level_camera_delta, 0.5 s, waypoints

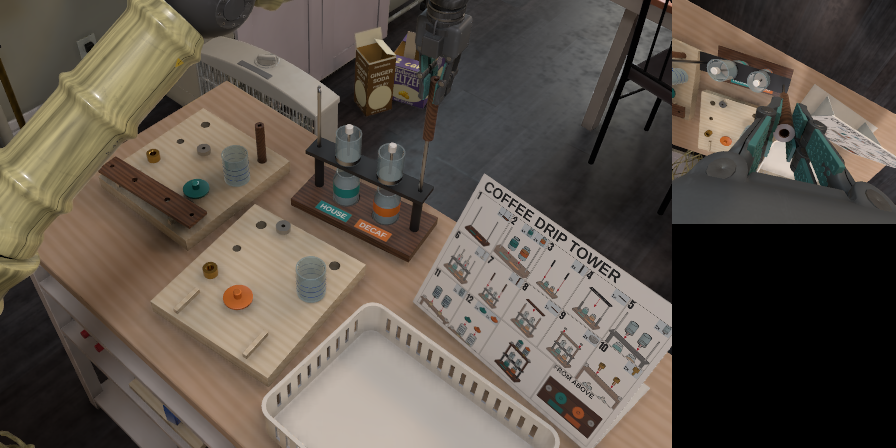R 194 817 1067, 0 100 0, 84 0 -54, 17. Base. Camera 2089, 1 75 67, 100 -2 0

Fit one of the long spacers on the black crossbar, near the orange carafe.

R499583499500500500493 B500500500
